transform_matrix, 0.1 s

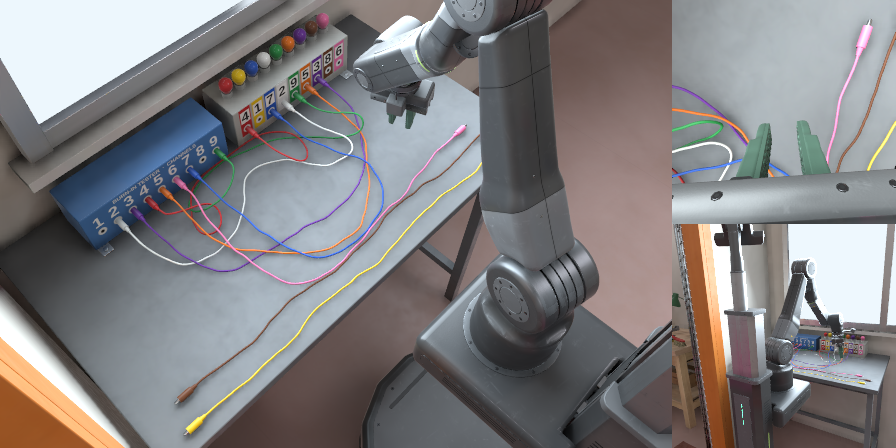R 486 -187 890, 6 -16 -99, -93 -38 0, 24. Base. Camera -32 518 1847, 38 -38 -84, -71 -71 0
matrix: 0.372 -0.926 0.061 0.486 -0.913 -0.377 -0.156 -0.187 0.168 0.002 -0.986 0.890; gripper: 0.024
base: 0.000 0.000 0.000

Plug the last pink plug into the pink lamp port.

matrix: 0.249 -0.968 0.045 0.461 -0.953 -0.253 -0.169 -0.235 0.175 -0.001 -0.985 0.886
